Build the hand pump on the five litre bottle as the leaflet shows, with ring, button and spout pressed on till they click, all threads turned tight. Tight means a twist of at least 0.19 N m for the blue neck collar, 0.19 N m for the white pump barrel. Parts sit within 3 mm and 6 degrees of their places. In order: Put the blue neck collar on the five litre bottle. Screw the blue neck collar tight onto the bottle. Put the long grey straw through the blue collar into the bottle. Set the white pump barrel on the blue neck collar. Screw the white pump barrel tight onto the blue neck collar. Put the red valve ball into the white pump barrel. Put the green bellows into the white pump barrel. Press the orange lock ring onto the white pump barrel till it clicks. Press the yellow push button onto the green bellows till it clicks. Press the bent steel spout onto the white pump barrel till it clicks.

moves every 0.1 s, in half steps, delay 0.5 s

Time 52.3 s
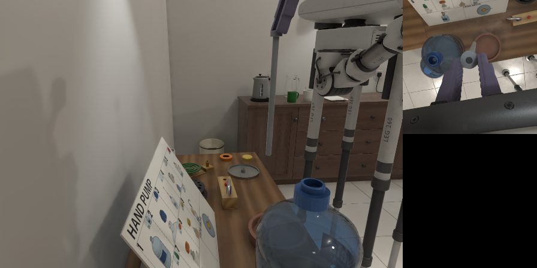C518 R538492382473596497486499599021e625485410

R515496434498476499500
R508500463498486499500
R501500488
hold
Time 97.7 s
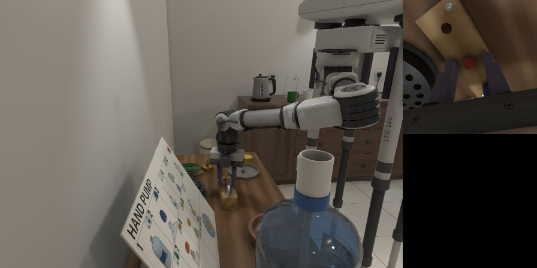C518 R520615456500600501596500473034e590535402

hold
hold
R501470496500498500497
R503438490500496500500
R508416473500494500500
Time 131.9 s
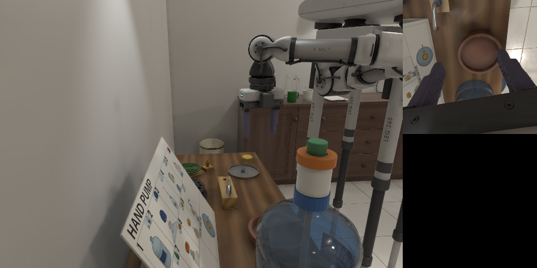C518 R539562431501600500598500522069e625507401

R504548598
R505548596
R507548598
R509548597
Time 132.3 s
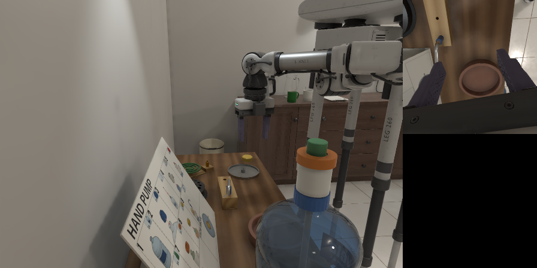C518 R540572452500600500598500522066e614508400

R509548597
R509546597
R511546598
R515548596
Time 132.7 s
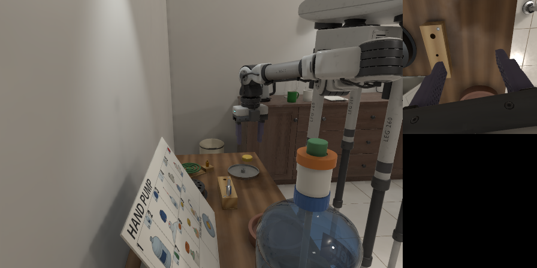C518 R541584475501600500598500522066e591510404

R515548596
R515546596
R515546596
R517548598
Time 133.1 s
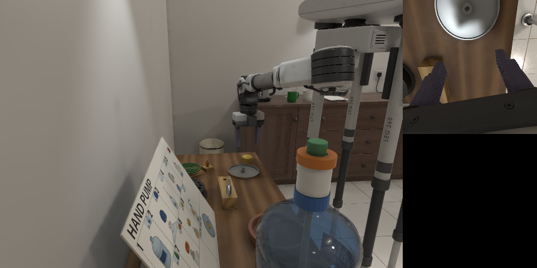C518 R543594496501600500598499522066e568515414

R515546594
R514538581502500501500
R512530561e468538563
R506516535
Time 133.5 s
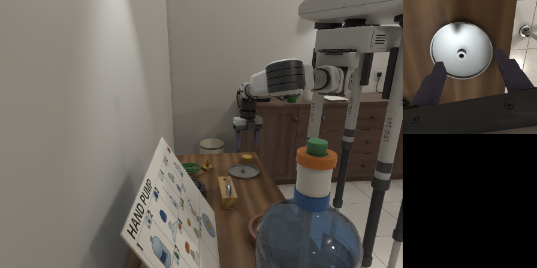C518 R547604516501600500598499522066e547523431

hold
hold
hold
R501518498
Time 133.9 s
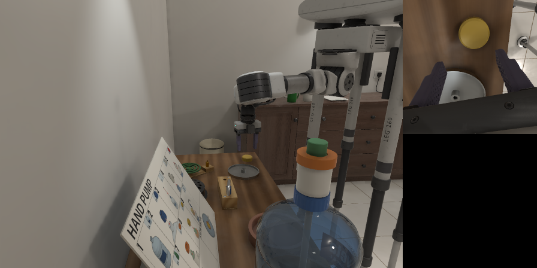C518 R550613535501600500598499522066e535532449

R504536495
R504544495499500502500
R502542497
R501536498
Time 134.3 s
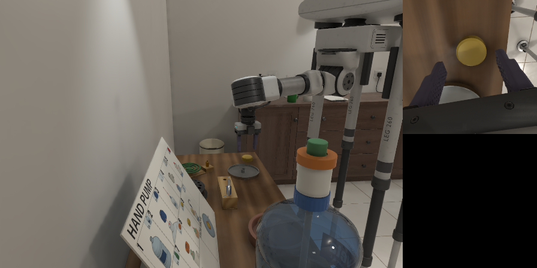C518 R551614538500600501598499522066e535533451

R500528500
R500516500
hold
hold
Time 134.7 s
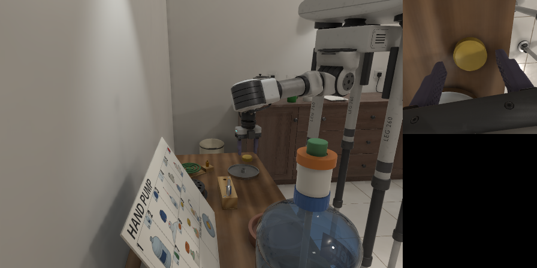C518 R551620537500600500598500522066e535536451

R500500500500500500460
R500500500500500500460
R500500500500500500460
hold
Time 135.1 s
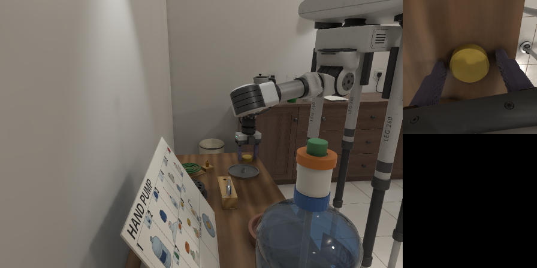C518 R552627537500600500598500522066e535540452

R500500500500500500460
R500500500500500500460
R500500500500500500490
R500500500500500500490
R500500500500500500490
hold
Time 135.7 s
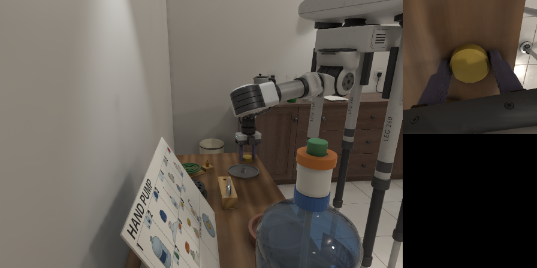C518 R552627537500600500598500522046e535540452

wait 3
R499468494
R498436486
R494416465
R488412446
R484418428
R485426416
R484436408e582452404
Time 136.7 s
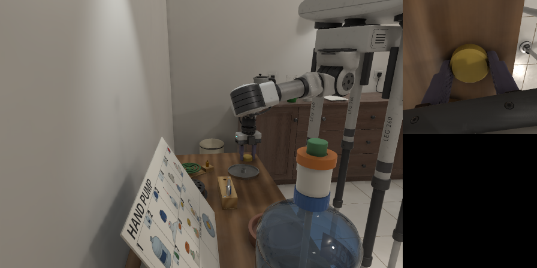C518 R551622536500600500598500522046e535535450

R481442406e593460407
R481446403
R482446401
R485448401
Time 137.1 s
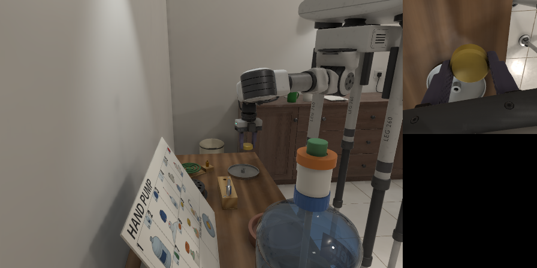C518 R549604524499600500598500522046e546522433

R487448400
R487448400
R489448402500500497500
R492448401
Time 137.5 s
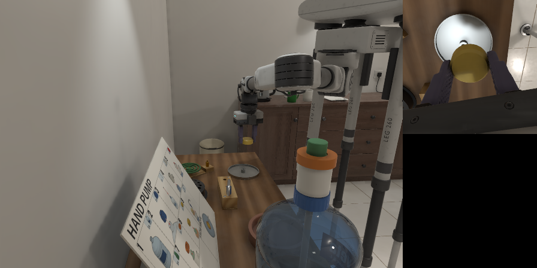C518 R545593506499600500598500522046e561515418

R492448401
R495448401
R497446400
R500446400
